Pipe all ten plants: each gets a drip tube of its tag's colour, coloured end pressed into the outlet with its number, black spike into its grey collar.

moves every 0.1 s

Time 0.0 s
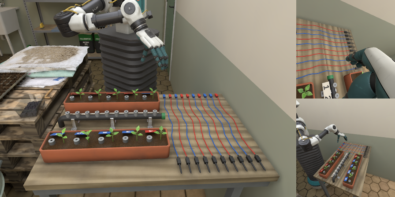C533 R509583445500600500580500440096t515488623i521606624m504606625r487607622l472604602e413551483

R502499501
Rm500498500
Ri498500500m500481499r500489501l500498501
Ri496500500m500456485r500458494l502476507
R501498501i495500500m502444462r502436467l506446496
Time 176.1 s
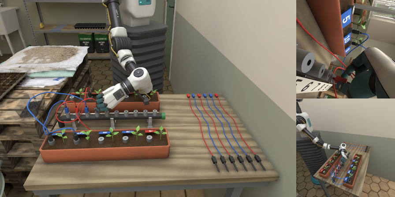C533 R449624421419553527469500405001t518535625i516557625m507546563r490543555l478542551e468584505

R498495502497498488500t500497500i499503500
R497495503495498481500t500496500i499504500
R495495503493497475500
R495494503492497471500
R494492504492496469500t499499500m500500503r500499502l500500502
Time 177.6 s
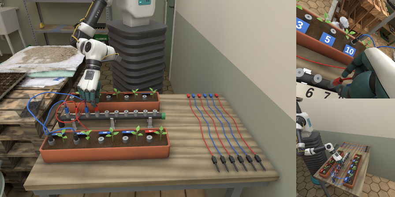C533 R447619422500600500482500402007t515530625i515562626m506543573r490540566l479540559e414581518

Rl500499501
Ri500501500
R500499500
hold
hold
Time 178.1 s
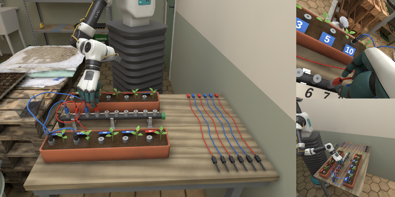C533 R447620422500600500482500402008t515530625i516563626m506543574r490540566l478539560e414581518

hold
R501498500500506500500t499506500i500495500
R501497500500512500500
R501497500500513500500t500506500i501495500
R501499500500511500500t501505499i501495499
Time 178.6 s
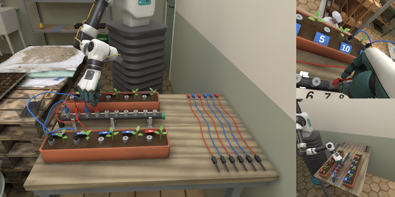C533 R447619422500600500468500405000t515536625i516558626m506543574r490540566l478539560e418583517

Rt502514495i503486495m500500498r500500498l501501498
R501500501t501507498i501493498m499500500r500500499l501500500
R500501501t501516494i502485494m500500498r500500497l500501498
R500503502t503527487i504475487m500500497r500500497l500500497
R501505502t503528487i505474487
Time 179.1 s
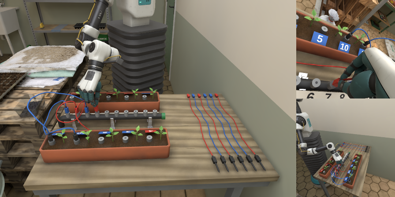C533 R447620422500600500465500406000t516540624i516554625m506544571r490540563l479540557e420585517

R502508503t503525488i505477488m500500497r500500497l501501498
R501510503t502521491i504481491m500500497r500500497l501501498
R500513503501501500500t501517493i503484493m500500497l501501498
R500516504m500500497r500500497l500500498
R500518504m500500497l500500498
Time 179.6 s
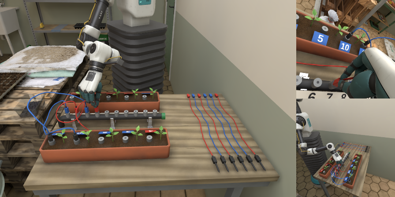C533 R447622422500600499465499406000t516540624i516554624m506544567r490540559l479540554e421585518

R500519504t501519493i503483493m500500497r500501497l500500498
R500517504t502521491i504481491m500500497l500501498
Rt502523490i504478490m500501498
Rm500501498r499501499
Rr499502499
hold
Rt502522490i504480490
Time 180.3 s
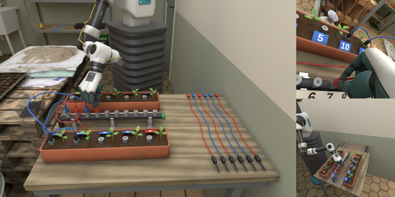C533 R447622422500600498465498406000t516539624i517554624m506545563r490542556l478541551e421586518

Rt501521491i503481491
R500516504t501514494i502487494m500500502r500500502l500500501
R500514504503500500500t500501499i500500499m500499505r500499503l501498505
R500512503502500500500t499492501i498509501m500497508r500498508
R500508502t499490501i498510501m500499509r500499505l501498506
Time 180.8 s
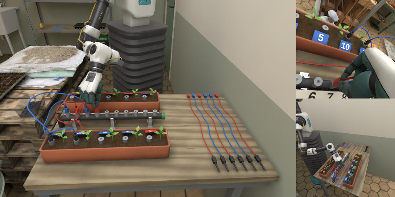C533 R447622422500600498465498406000t515537623i517555623m507543569r490541562l479539556e421586519

R500502502501500500500t499489502i498512503l500499504
R500495501i498514503m500501504r500500502l500500503
R502483500499500500500t500498500i499506501m499501503r500500502
R503476500t500501500i500499500r500500502
R505471500499499499500i500497500m499500500r500500502
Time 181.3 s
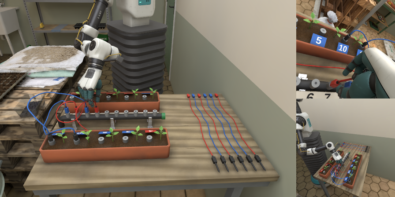C533 R447616422501600498465498406011t515529624i515566626m506544575r490541565l479539559e419584518

R508469498498498498500m500500499
R517474494498497495500
R526480491497495492500
R536488489497494489500i500499500
R541494487497493487500
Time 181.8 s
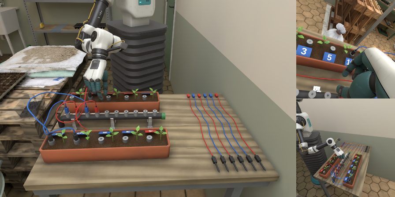C533 R460607418514599494472498404010t515530625i515564626m506544574r490541566l479539560e422583513

R544498486496492486500
R545500486495492486500
R543502486495493486500
R540507487495493486500
R532517490495493487500
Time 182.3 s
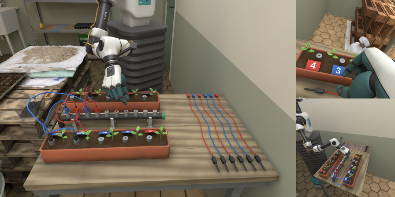C533 R482609410539592490485496401009t515530625i515564626m506544574r490541566l479539560e435587511

R523527493495493488500
R513538497497495490500
R505544500498496492500
R501545501498497494500
R500540501498499496500
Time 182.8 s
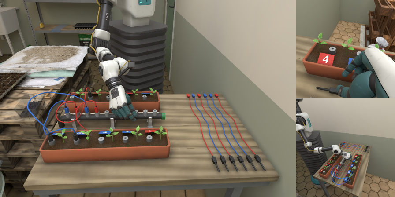C533 R488629408553584490492493401009t515530625i515564626m506544574r490541566l479539560e439590514

R500532501499500498500
R501524502
R500515501
R500508501500500500500
R500502501
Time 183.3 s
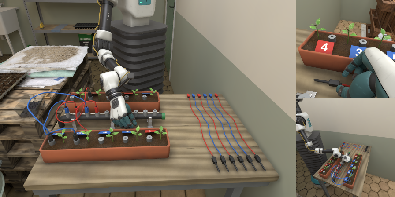C533 R488639408554584490492493401009t515530625i515564626m506544574r490541566l479539560e442591515

hold
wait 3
R501498502
hold
hold
hold
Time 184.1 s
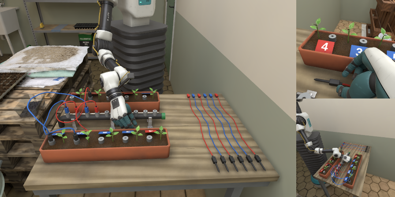C533 R488639409554584490492493401009t515530625i515564626m506544574r490541566l479539560e442591515

R502499500502503500500
R502500500504507501500
R504500500506512501500
R504501499507514501500
R506504499507514501500
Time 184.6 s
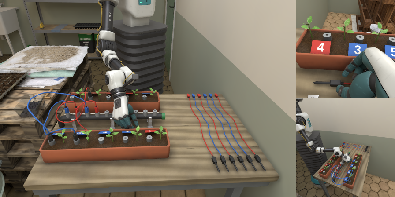C533 R489640408551585489476502403009t515530625i515564626m506544574r490541566l479539560e447591515

R507507499506511501500
R509510499504506501500
R509511498
R507510499
R504506501
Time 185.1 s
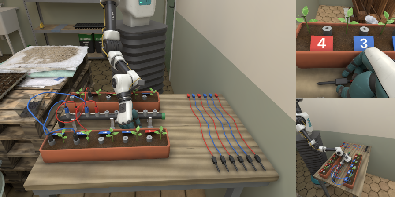C533 R493646407550586489468507405009t515530625i515564626m506544574r490541566l479539560e455590513

R502502501
hold
hold
Rt500506500i500494500
hold
R501500502t501506500i501493500
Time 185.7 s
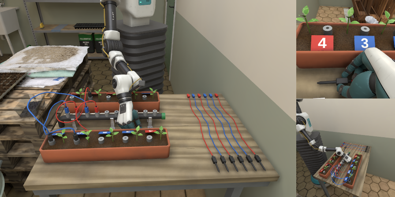C533 R493646407550586489468506405004t515533625i515560626m506544574r490541566l479539560e456590513

Rt501502499i501496499
Rt502514495i503485494m500500498r500500499l500500499
Rt503526489i505474488m500500497r500500497l501500497
Rt503530487i505472486m500500497
Rt501522492i503480492m500500497r500500497
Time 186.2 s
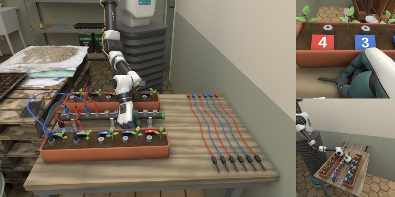C533 R493646407550586489468506405001t516535624i516557625m506544572r490541564l479539557e456590513

Ri504479491m500500497r500500497l501500498
R500498501t502525490i505476489m500500497l500500498
R500496501t503528488i506473487m500500497r500500497l500500498
R500490501t502527489i505475488m500500497r500500497l500500498
R500483501t501518493i503483493m500500497l500501498
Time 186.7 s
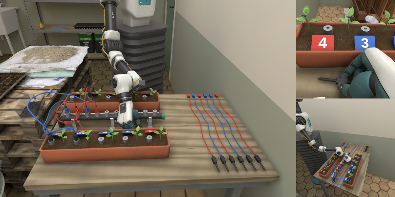C533 R493645407550586489468506405001t515535624i516557625m506544567r490540560l479539554e455591513

R501475501t501515495i503486495m500500497r500501497l500501498
R501469501500500501500m500500497l500501498
R501463501499499505500m500500497
R501459501498497510500t501517494i502483493r500501499l500501499
R503454501496494517500t501515495i501485494l500501499
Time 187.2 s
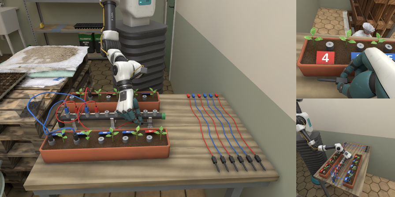C533 R493630407544589489469503405001t515535624i517558626m506545563r490541557l478541552e454591513

R504451501495492522500t501517494i502483493r500501499
R504450501495491526500t502520492i503480491r499501499
R503450502495491527500t502523491i504477490
R500456504496492527500t503527489i505475488
R495464506497493527500t503530487i506472486
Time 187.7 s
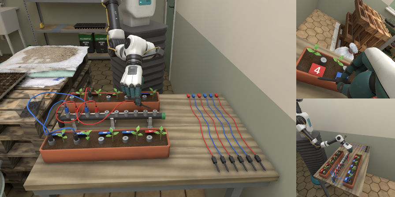C533 R492606407504599484487484402001t515535624i516557625m506545563r490543556l478542551e465588510

R487473509498494527500t503526488i505475488m500501500
R479481512498494526500t503529487i506472486
R474487513498495525500t502527488i505473487
R475492513498496522500t503529487i506472486
R481494511498497517500t502522491i504479490m500500499r500501499
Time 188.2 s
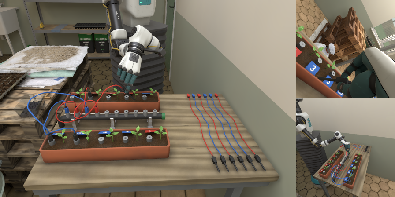C533 R480597412462590478505479402001t515535624i516557625m506545563r489543556l478542551e467589513

R488496507499498511500t501514495i502486495l500501499
R494497504
R498498502500500502500
Ri503485494m500500501l501500501
hold
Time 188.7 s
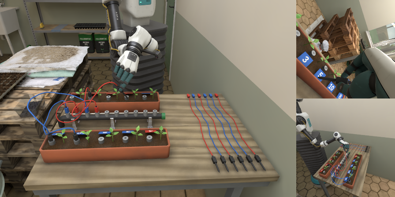C533 R477596414454585477509478403002t516535624i516558626m506545562r490543555l478543550e466590515

hold
B500500499
B496502489
B491504473
B485507456
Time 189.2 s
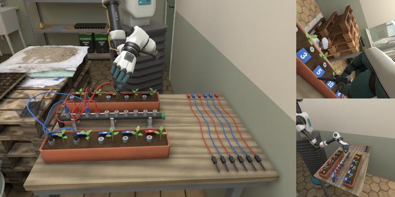C533 R471596415453586479505479402002t516535624i517558625m506545563r490543555l478542551e464590517

B481509443
B477511434
B477511432
B479510436
B482509445
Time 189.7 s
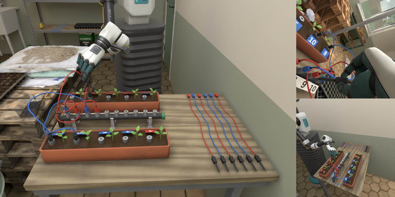C533 R433595437449586489483478404002t516535624i517558625m506545563r490543555l478542551e450590537

B486507459
B493504477
hold
hold
hold
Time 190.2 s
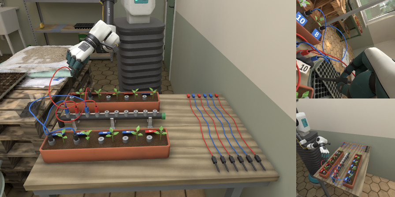C533 R422596446449586493476478405002t516535624i517558625m506545563r490543555l478542551e446590544

hold
hold
hold
R499497504500500502500
R497497506501499505500
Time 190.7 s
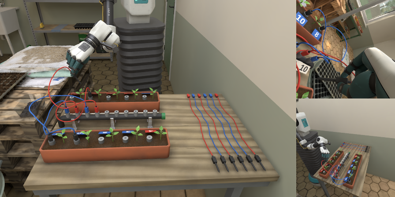C533 R422596446448585494476478405002t516535624i517558625m506545563r490543555l478542551e446590544

R494497510502499510500
R491498514502498514500
R489503515503497518500
R489510514505496520500
R492521510506494521500
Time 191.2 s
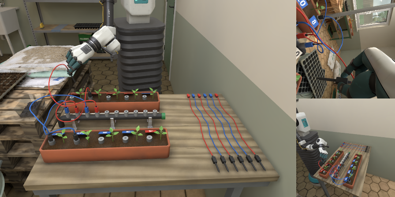C533 R416597452428569495486478403002t516535624i517558625m506545563r490543555l478542551e445594552

R495529506507492520500
R497533503507492517500t502516494i502483493
R499531501505494513500t502515495i502485494
R500525501503496508500
R501517501502497504500t501515495
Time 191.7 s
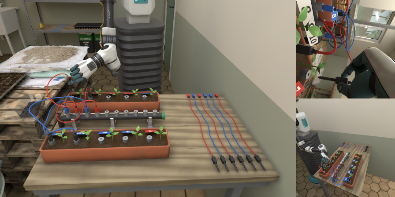C533 R414612453413548492502486401002t516535624i517558625m506545563r490543555l478542551e444596559

R500509501
R500504500
hold
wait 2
R501498501
R501499501499500500500
